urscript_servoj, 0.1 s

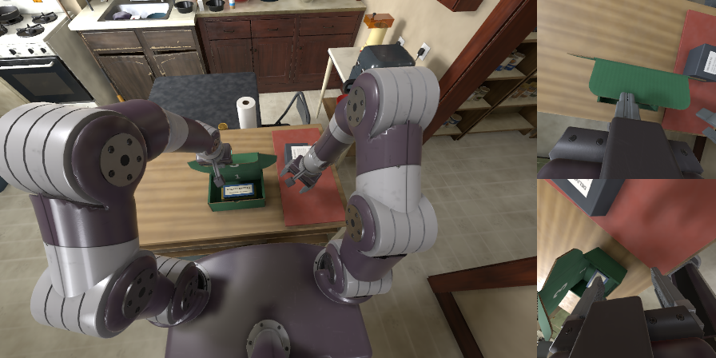R joints 1 14 24 124 68 16 -23, 388 -139 1077, 21 24 -95, -65 -69 -32, 84. L joints -16 -3 32 112 -17 20 31, 430 109 1164, 37 0 -93, 0 -100 0, 0. Torso joints 853. Base. Head -6 58. Camera 9 -7 1715, 53 -5 -85, -10 -99 0
servoj([0.0149, 0.2374, 0.4266, 2.1576, 1.1796, 0.2714, -0.4001]) # right
rq_move(27) # right
servoj([-0.2719, -0.0529, 0.5528, 1.9464, -0.3050, 0.3424, 0.5423]) # left
rq_move(254) # left
set_torso([0.853])
set_base([0.000, 0.000, 0.0000])
set_head([-0.1029, 1.0109])

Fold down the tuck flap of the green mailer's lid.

servoj([0.0151, 0.2388, 0.4249, 2.1576, 1.1778, 0.2717, -0.3985]) # right
servoj([-0.2682, 0.0019, 0.5937, 1.9444, -0.2990, 0.2913, 0.5429]) # left
rq_move(241) # left
set_base([0.000, 0.000, -0.0001])
